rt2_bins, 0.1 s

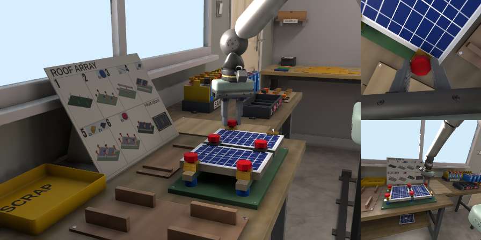R 250 -433 905, 0 0 -100, 60 -80 0, 31. Base. Camera 1302 -129 1197, -88 -39 -26, -40 92 -1

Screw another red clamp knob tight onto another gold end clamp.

0 128 128 128 128 128 82 207 128 128 128
